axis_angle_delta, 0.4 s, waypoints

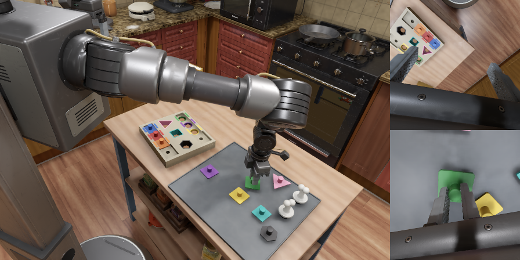R 361 -576 44, 0 0 -100, -86 -51 0, 19. L 315 15 490, 0 0 -100, 0 100 0, 110. Base. Camera -353 -615 832, 72 28 -64, 38 -92 2

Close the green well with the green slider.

right position: 3.4 6.0 3.6; rotation: -0.01 0.00 1.00 10.0; gripper: 0.0
left position: 0.0 0.0 0.0
base: 0.0 0.0 0.0
